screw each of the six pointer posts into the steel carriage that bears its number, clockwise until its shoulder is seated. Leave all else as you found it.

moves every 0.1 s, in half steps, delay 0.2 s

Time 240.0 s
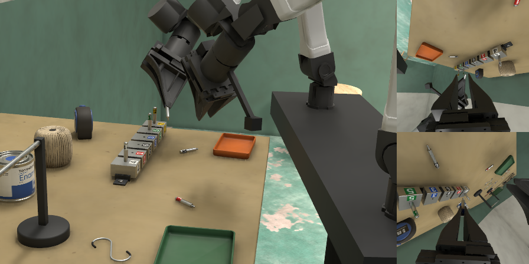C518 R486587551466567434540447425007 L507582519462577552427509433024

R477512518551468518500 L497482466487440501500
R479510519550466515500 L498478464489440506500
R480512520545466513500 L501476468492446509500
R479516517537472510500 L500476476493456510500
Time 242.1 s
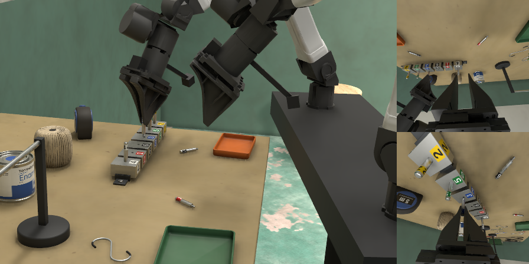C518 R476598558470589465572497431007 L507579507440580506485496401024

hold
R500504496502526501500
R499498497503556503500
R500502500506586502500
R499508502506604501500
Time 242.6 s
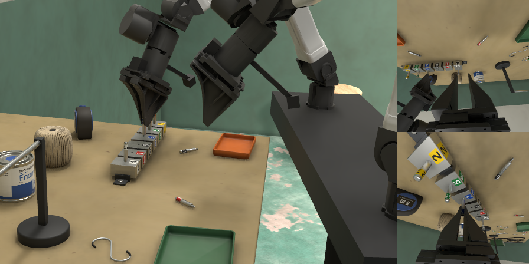C518 R476598558467589469564497423007 L507579507440580506485496401024

R501508503508614501500
R499508502509614500500
R499506502507610499500
R501506503506604501500
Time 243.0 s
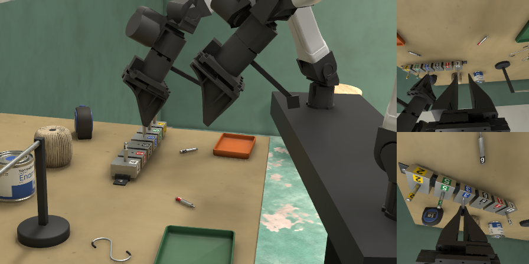C518 R476598558454589501499501400007 L507579507440580506485496401024

R501506503506586501500
R501506503504568500500
R499506502504554500500
R499508502504544500500
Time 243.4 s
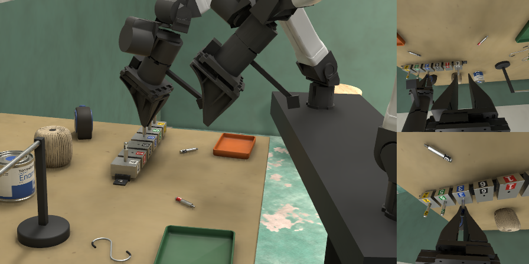C518 R476597559467588533434503425007 L507579507440580506485496401024

R502508501504534500500
R502508501503530499500
R501508503503524499500
R502508501503522499500
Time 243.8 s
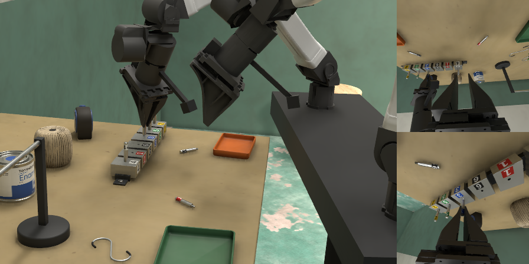C518 R476597559475588541419504442007 L507579507440580506485496401024

R503510497501516498500
R503510497501512498500 L499490502501498503500
R503510497499510497500
hold
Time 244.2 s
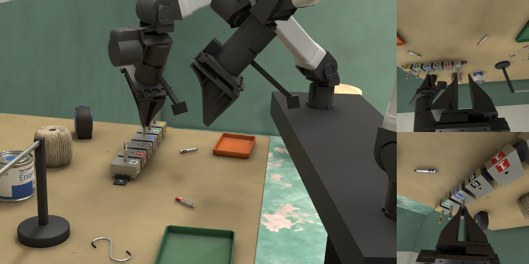C518 R476597559480588544412504453007 L507579507440580506485496401024

hold
R504510495499502497511
hold
hold
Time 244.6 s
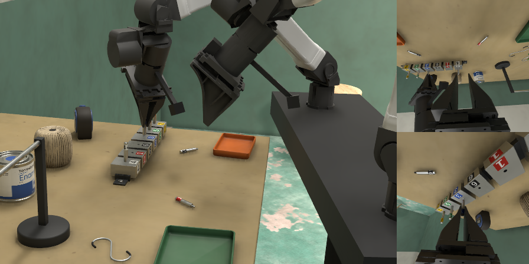C518 R476597559482588545410504456008 L507579507440580506486496401024

hold
R502510496499500497500
R500504500496494498500
R497498503494484499500
R499494502494478498500
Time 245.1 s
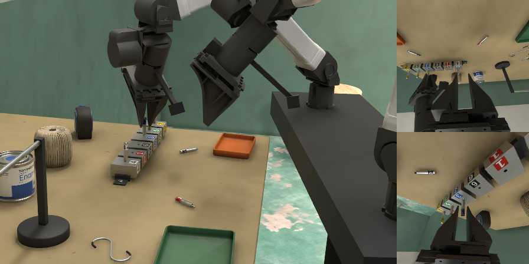C518 R476597559481588544411503455018 L507579507440580506486496401024

R499488502496474500500
R497484503495472502500
R498484504495468502500
R497488501492456499500
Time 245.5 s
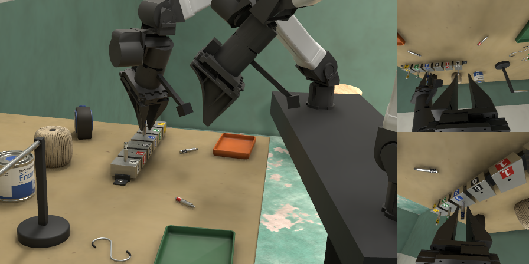C518 R476598559476589538420504440018 L507579507440580506486496401024

R500492500493440497500
R498494499492420494500
R498494499492400494500
R498492499492388492500
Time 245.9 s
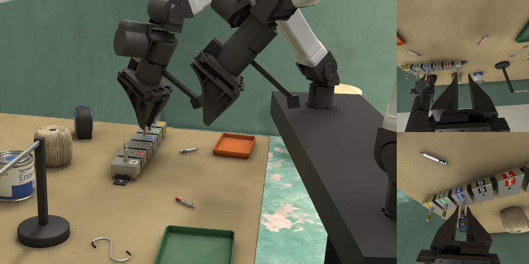C518 R476598559466591522450503414018 L507579507440580506486496401024

R499492502493382491500
R498498499494378489500
R500504500497380488500
R498504499500378489500
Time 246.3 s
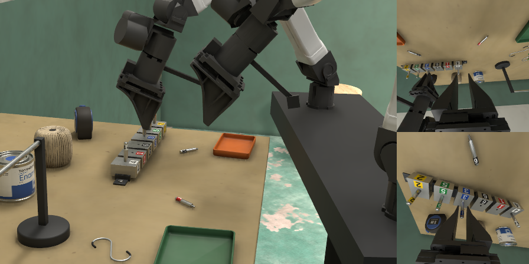C518 R477599559471595488536499407018 L507579507440580506486496401024

R494506499501382492500
R500510496503388493500
R505510493503394493500
R503508497505402493500
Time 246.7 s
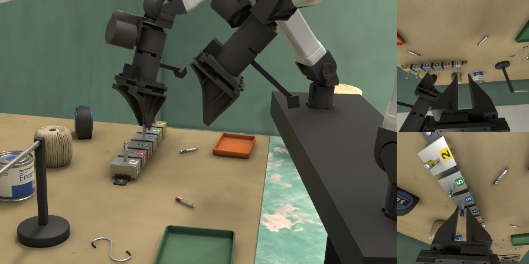C518 R477598558489596474588497453018 L507579507440580506486496401024

R502506496503408497500
R500506496504406500500
R501506498506400501500
R499506497506390502500
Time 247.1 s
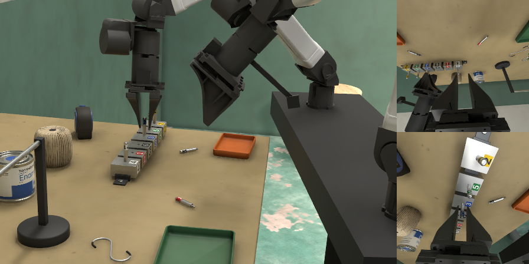C518 R477599559508597477599496516018 L507579507440580506486496401024

R502508496506390502500
R502508496504424502500
hold
R501508498501492498500
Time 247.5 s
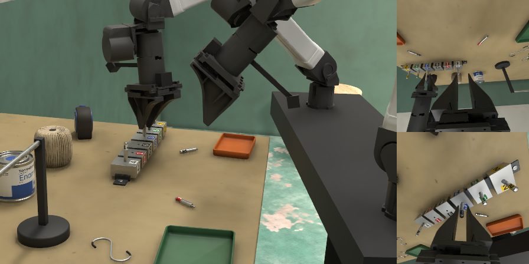C518 R477599558517598489567496574018 L507579507440580506486496401024

hold
hold
R500508496502548501482
R498510495504598500500
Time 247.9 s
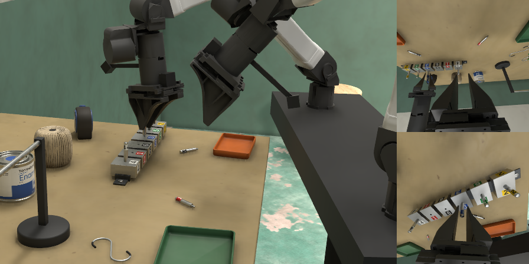C518 R477599558518598490565496576018 L507579507440580506486496401024

R497512501506626501500
R494510508506628501500
R496506505506626502500
R494500504506628502500
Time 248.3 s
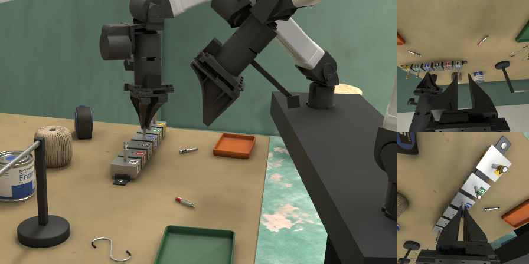C518 R476599559506599484599496509007 L507579507440580506486496401024

R494500504506628502500
R494500504505628504500
R494498504505630504500
R496500505506628502500
